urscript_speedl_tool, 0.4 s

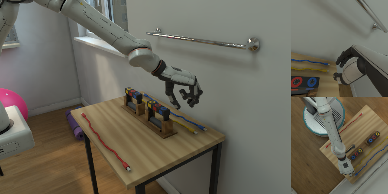R 143 383 821, 17 98 8, 97 -18 16, 34, tips 21 39 177, 34 94 178, 9 94 178, -14 57 94, -30 55 85. Base. Camera 550, -2 39 92, 100 4 0

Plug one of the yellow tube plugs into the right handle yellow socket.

speedl(in_tool([0.017, 0.019, 0.178, 0.45, 0.03, -0.76]), a=5)
rq_move(191)
set_thumb([0.000, 0.000, 0.000])
set_index([0.000, 0.000, 0.000])
set_middle([0.000, 0.000, 0.000])
set_ring([0.000, 0.000, 0.000])
set_little([0.000, 0.000, 0.000])
set_base([0.000, 0.000, 0.000])
